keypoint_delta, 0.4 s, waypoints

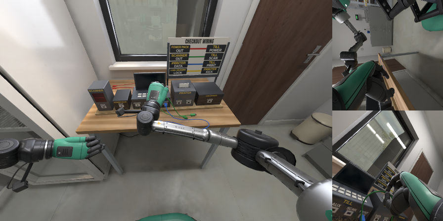R -31 289 445, 17 58 80, 11 -82 56, 0, tips 18 39 107, 20 51 108, 7 45 63, -10 43 56, -22 42 51. L -279 420 246, 18 66 73, -97 0 24, 17, tips 15 -24 124, 15 -69 125, 6 -44 74, -10 -40 66, -22 -39 60. Base. Head -6 34. Camera 1293, 1 67 74, 100 -1 0

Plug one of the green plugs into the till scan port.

R465470487497452532495448524t501510494i501490493m500500500r500500500l500500500 L500500500496500501504500499t500500500i500500500m500500500r500500500l501500501 B500500500
